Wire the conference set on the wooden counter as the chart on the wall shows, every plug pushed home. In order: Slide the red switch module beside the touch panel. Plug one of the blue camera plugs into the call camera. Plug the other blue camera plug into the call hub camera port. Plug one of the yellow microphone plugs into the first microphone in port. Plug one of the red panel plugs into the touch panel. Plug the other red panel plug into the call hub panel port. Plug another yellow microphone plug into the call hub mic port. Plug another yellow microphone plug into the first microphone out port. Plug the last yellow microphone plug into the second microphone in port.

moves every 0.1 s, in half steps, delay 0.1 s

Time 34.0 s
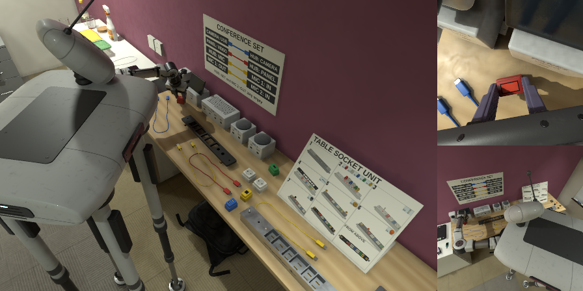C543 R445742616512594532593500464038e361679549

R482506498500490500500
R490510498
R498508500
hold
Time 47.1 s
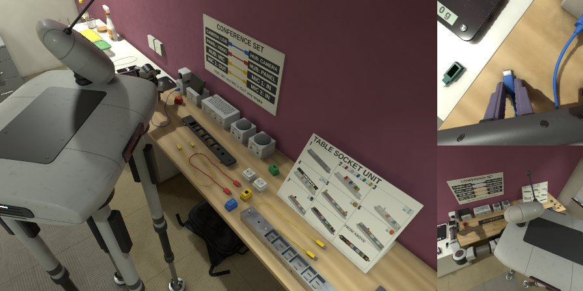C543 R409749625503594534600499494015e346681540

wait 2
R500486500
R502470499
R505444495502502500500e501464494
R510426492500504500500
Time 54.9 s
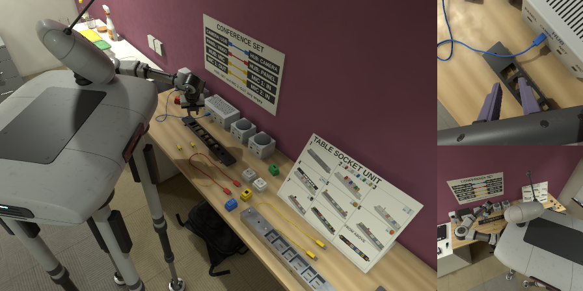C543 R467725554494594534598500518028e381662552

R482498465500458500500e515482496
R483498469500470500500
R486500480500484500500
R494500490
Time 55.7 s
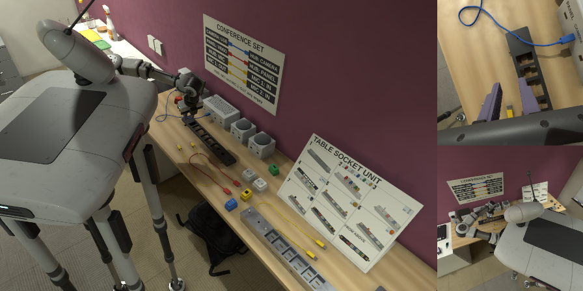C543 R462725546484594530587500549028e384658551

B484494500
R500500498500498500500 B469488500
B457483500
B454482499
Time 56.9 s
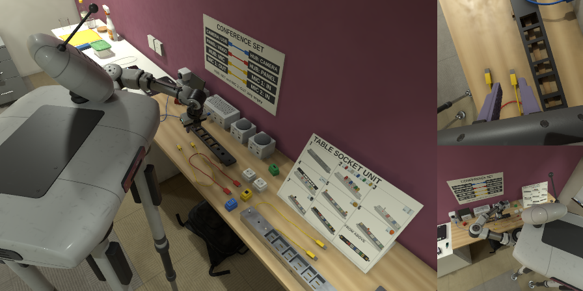C543 R467725523483594530587500549028e389658528

hold
R500512500
R500526500500502500500
R502550499
R504566499500504500500
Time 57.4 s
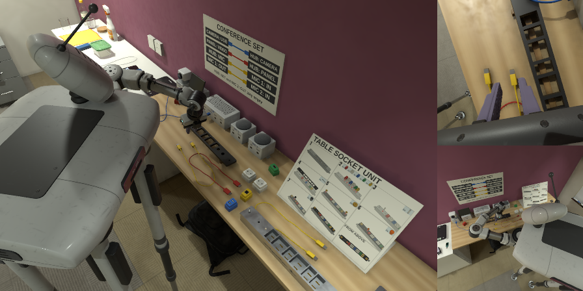C543 R467727523483594530587500549028e390660529

R502576499500504500500e513534513
R502576499e513534513
R500562500e510528511
R502546499
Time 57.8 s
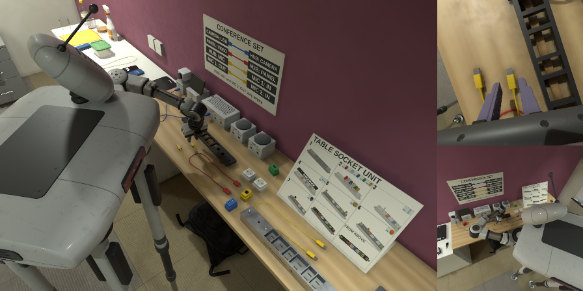C543 R467742523484594530588500547028e392666532

R500532500
R500522500
R500512500
hold
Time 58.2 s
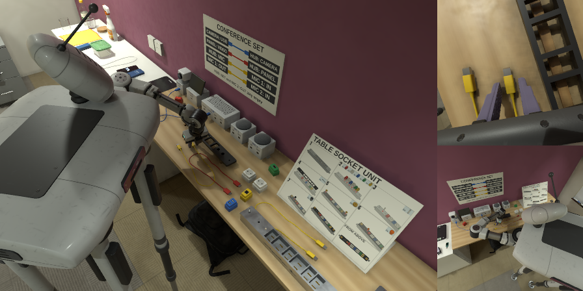C543 R468749523484594530588500547028e394670533

hold
R500500500500502500472
hold
hold
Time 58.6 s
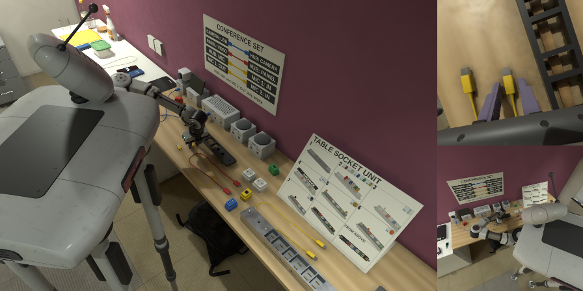C543 R468750523484594530588500547028e394671533

hold
hold
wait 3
R502486500
R504470501
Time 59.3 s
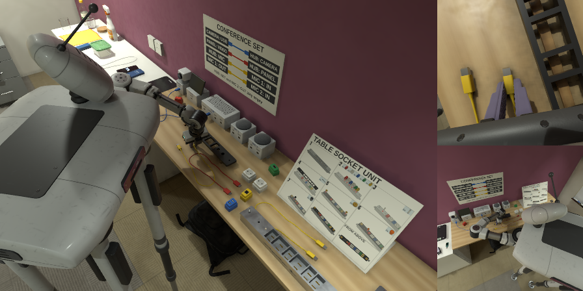C543 R468750523484594530589500547014e394671533

R506458501500502500500
R508454502500508500500e496472491
R514452503500522500500
R519454505500536500500
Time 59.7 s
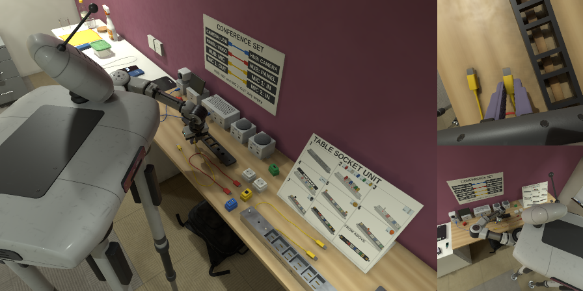C543 R469742523485594531590500544014e393667532

R525462506500548500500
R534470506502554500500
R540480506502556500500e498496500
R546488507502556500500e501504502
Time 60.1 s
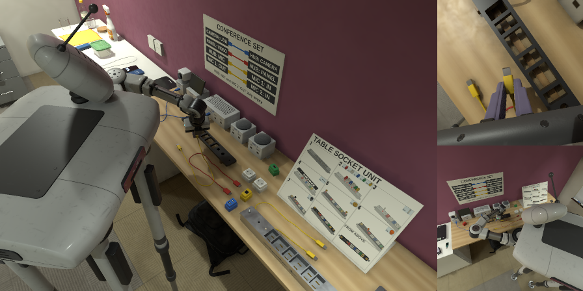C543 R474734524495594534599500515014e391664531

R548496507500556500500e501510504
R548504507500558498500e501518504
R548506507500558498500e497518505
R546508507500556498500e499522506
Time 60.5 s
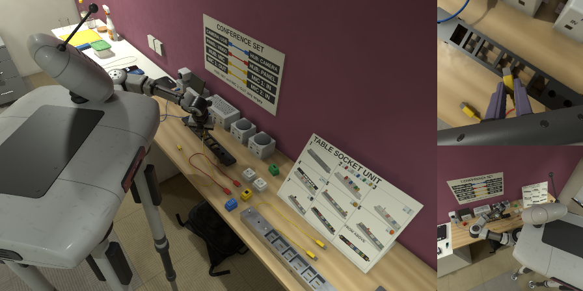C543 R483733526509594534597500475014e392666531

R547510509500556498500e501524506
R547514509500556498500
R545518511500554498500
R543520510500550498500
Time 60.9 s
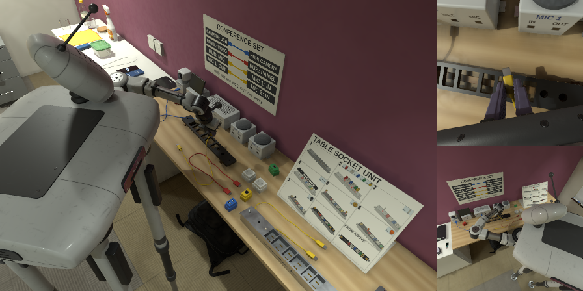C543 R493735527523593528580499439014e392671533

R540522512502536499500
R538522513502522500500
R532522512500510500500
R524518510e522506503
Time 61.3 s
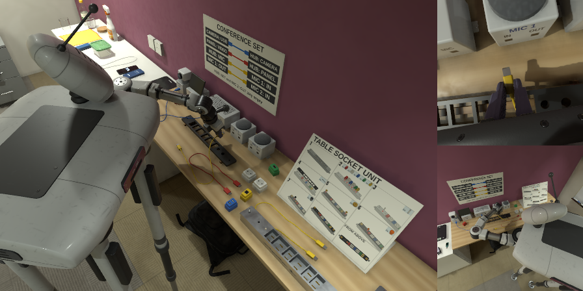C543 R501739530530593522561499421014e395677534

R513510505
hold
hold
hold
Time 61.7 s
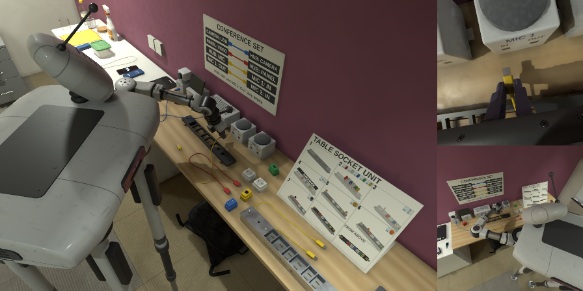C543 R504742531530593521560499420014e398678535

R508502502
R516504504
R521506507
R520506509
R518504509
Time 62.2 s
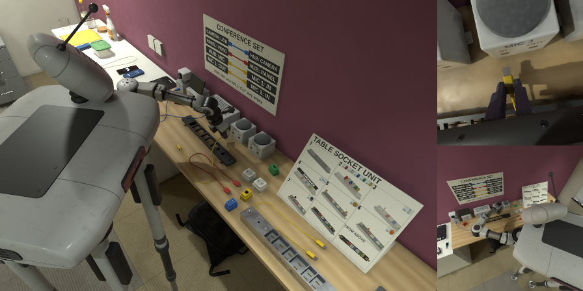C543 R507743532530593521560499420014e400679535

R516502510
R513500507
R511500507
R509500506
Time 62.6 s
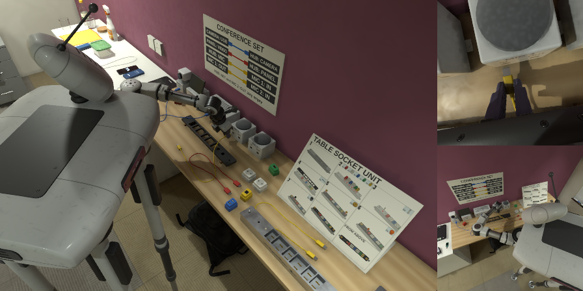C543 R510743534530593521560499420014e403680536

R508500508
R510500509
R512500509
R512500509
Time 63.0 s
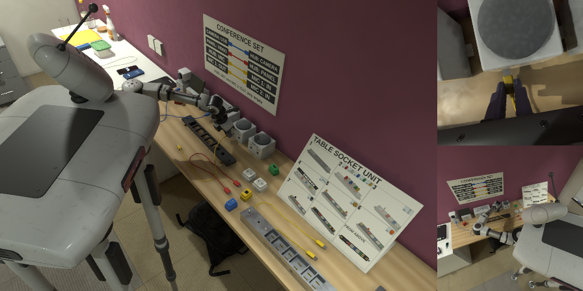C543 R512743535530593521560499420014e405680536

R514500512
R516500512
R517500514
R517500514
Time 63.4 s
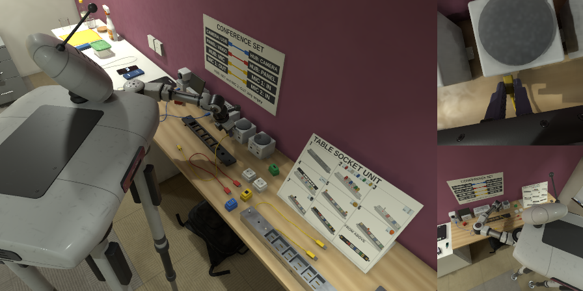C543 R513743536529594520560499420014e407681536

hold
R507500506
R501500502
hold
